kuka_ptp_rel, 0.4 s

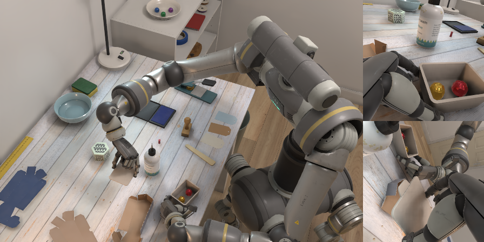R joints 86 30 -55 69 -77 81 66, 713 -87 128, 36 34 -87, -68 73 0, 45, tips 12 0 105, 13 78 105, 5 38 53, -8 34 48, -18 34 44. L joints 63 31 -54 78 107 -68 -20, 564 30 13, -65 -41 -64, -53 85 0, 39, tips 13 -3 106, 13 -72 106, 5 -38 53, -8 -35 48, -18 -34 44. Torso joints 167. Camera 916 729 1297, -29 -60 -74, -92 39 5

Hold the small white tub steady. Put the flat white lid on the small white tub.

R: PTP_REL {A1 -2.21, A2 1.82, A3 -2.06, A4 20.22, A5 -5.96, A6 -9.16, A7 20.48}
R: GRIP(30.0)
L: GRIP(23.7)
